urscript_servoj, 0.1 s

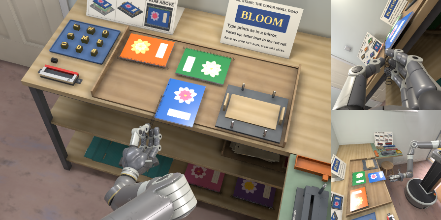R joints 37 94 33 100 -3 -98 147, 742 -6 20, 100 1 0, 0 -47 -88, 8, tips 0 -14 176, 30 6 176, 0 17 179, -30 6 176. Torso joints 824. Base. Camera -32 -344 1303, 56 19 -81, 32 -95 -1
servoj([0.6455, 1.6468, 0.5803, 1.7473, -0.0495, -1.7183, 2.5638])
rq_move(242)
set_thumb([0.000, -0.014, 0.176])
set_index([0.030, 0.006, 0.176])
set_middle([0.000, 0.017, 0.179])
set_ring([-0.030, 0.006, 0.176])
set_torso([0.824])
set_base([0.000, 0.000, 0.0000])

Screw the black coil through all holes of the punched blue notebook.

servoj([0.6952, 1.6879, 0.6215, 1.7364, -0.1293, -1.6722, 2.7674])
rq_move(255)
set_thumb([0.000, -0.005, 0.172])
set_index([0.030, 0.007, 0.176])
set_middle([0.000, 0.007, 0.176])
set_ring([-0.030, 0.007, 0.176])
set_base([0.000, 0.000, 0.0001])
